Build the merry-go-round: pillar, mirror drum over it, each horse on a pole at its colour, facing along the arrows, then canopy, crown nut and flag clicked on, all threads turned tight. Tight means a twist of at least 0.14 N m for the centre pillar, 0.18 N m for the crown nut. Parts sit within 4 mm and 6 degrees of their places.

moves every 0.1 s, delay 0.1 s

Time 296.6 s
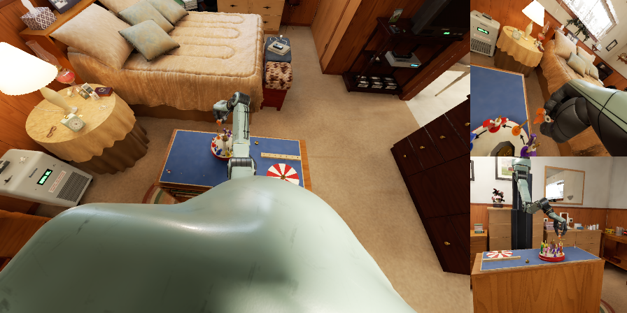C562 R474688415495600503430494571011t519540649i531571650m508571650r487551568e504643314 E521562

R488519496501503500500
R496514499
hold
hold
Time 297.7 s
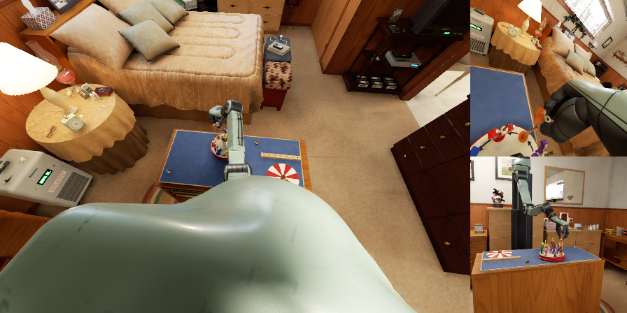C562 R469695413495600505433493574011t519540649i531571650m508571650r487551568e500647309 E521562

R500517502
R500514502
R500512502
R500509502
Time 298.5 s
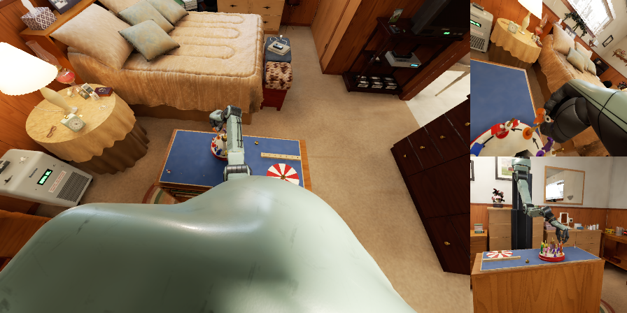C562 R469703413496600505434494575011t519540649i531571650m508571650r487551568e500647308 E521562

hold
hold
R501511503
R501521503
R500528502
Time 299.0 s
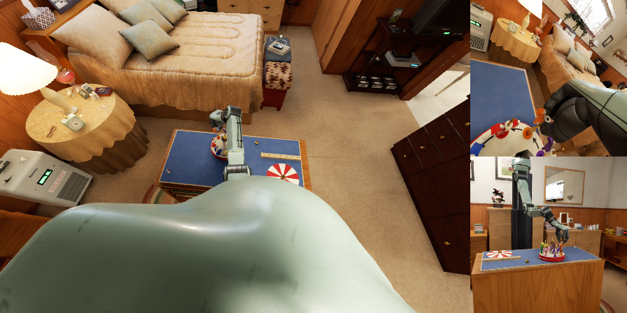C562 R469704413496600505434494575011t519540649i531571650m508571650r487551568e500647309 E521562

R500529502
R500523502
R500514503t501507498i499495499m500496499
R500508503t500502500i500498500m500499500
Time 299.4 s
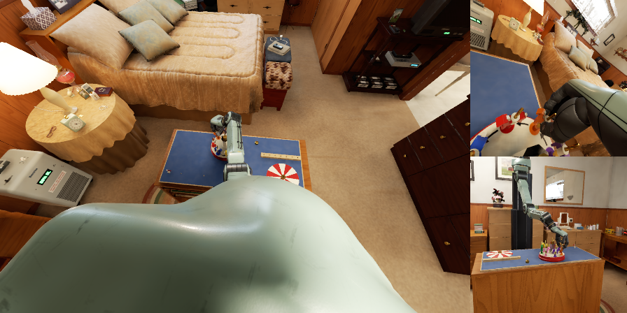C562 R469715413496600504434494575011t519540649i531571650m508571650r487551568e500646310 E521562

Rt500499500i500501500m500501500
hold
Ri500501500m500501500
Rt500499500i500501500m500501500
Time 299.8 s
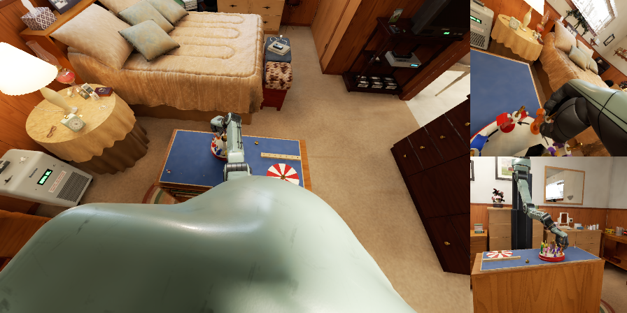C562 R469716413496600505434494575014t519538649i531572650m509572650r487551568e500646310 E521562

Rt500497500i500504500m500503500
Rt500493500i500507500m500507500r500499503
Rt500495500r500498507
Rt500498500r500497508
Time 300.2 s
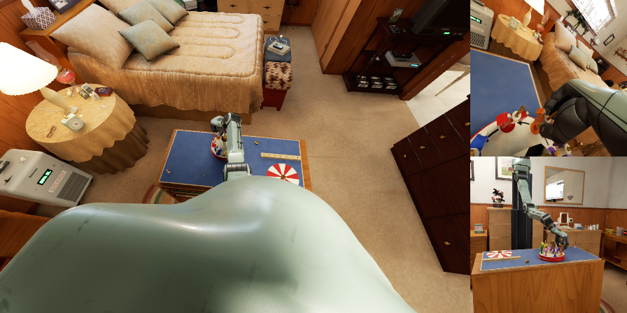C562 R469716413496600505434494575021t519535649i531576650m509576650r487551569e500646310 E521562

Rr500499507
Rr500500505
Rr500500503
hold
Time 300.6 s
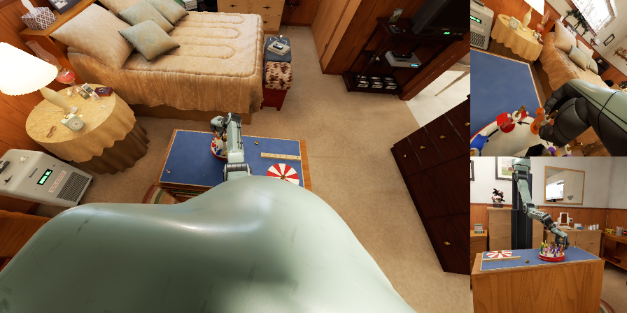C562 R469716413496600505434494575027t519533649i531579650m509579650r487549578e500646310 E521562

hold
R500497502
R500490503
R500483503
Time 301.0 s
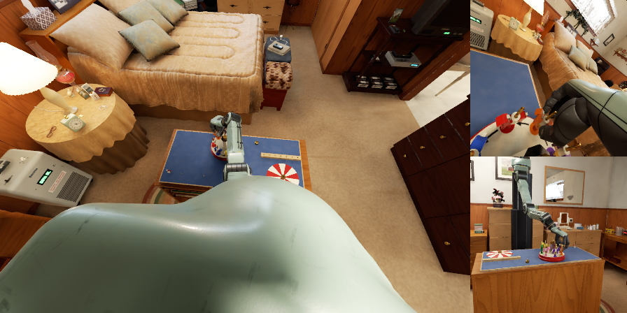C562 R469714413496600505434494575027t519533649i531579650m509579650r487548579e500646310 E521562

R500476502
R500469502
R501465502
R501467503
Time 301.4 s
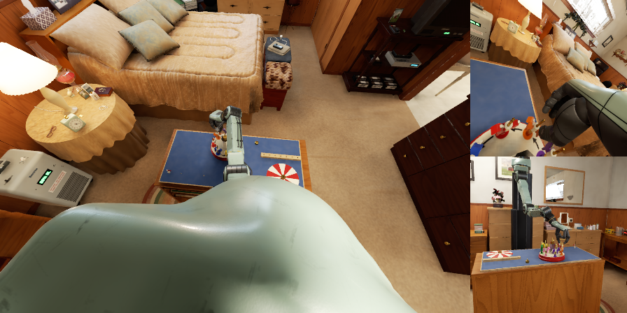C562 R469701413496600505434494575027t519533649i531579650m509580650r487548579e500647308 E521562

R500472502
R500480502
R500488503
R500496503
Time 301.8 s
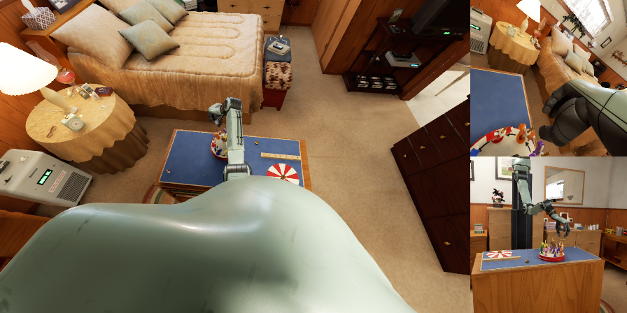C562 R469689413496600505434494575027t519533649i531579650m509580650r487548579e500647309 E521562

hold
hold
hold
R500502502
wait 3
R500502502t501499500i500502500m499499499
Rt500489502i498513502m499490493
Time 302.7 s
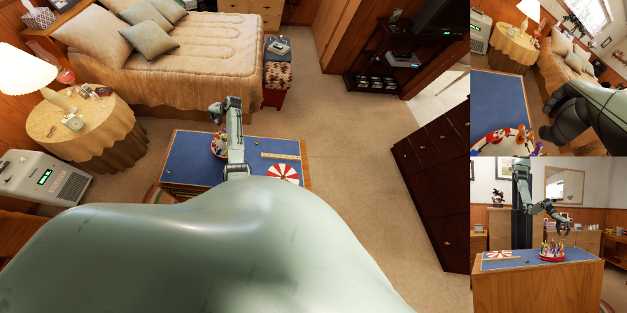C562 R469688413496600505434494575027t519533649i531579650m509579650r487548579e500646309 E521562

Rt500473502i497527502m498475472
Rt500463500i494537499m499474452
Rt501470498i492528497m500486456
Rt501479496i493518496m501499472
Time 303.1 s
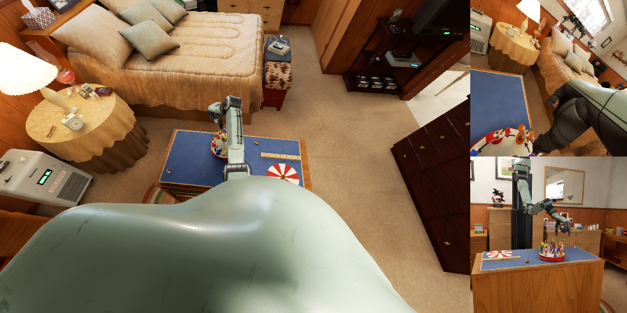C562 R469688413496600505434494575062t519501651i526613652m506551610r487548579e500646309 E521562

Ri495507497m501501488
Rm501500494
hold
Ri500501500m500500499
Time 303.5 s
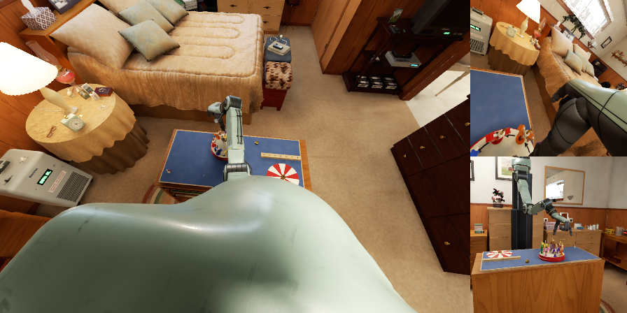C562 R469688413496600505434494575082t520487647i520624648m508552590r487548579e500646309 E521562

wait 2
R501502502t500502501i500497501
R506502498t500509502i500490502
R514502493t500513501i500487501
R524502486t500513501i500487501
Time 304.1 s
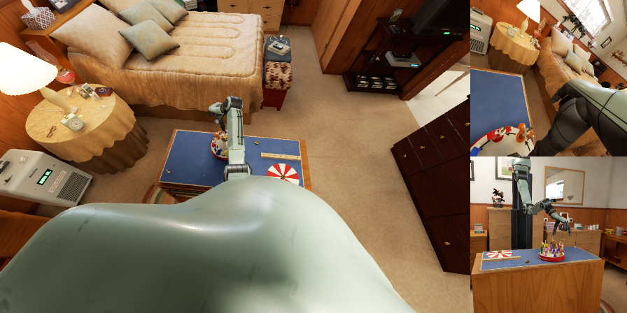C562 R471688412496600505434494575073t520493649i520618650m508552590r487548579e500647309 E521562

R532502480t499510500i499489500
R539503475t499509500i499490499
R542503474499499499500t500509499i500490493
R543504473498499499500t500510493i501490487
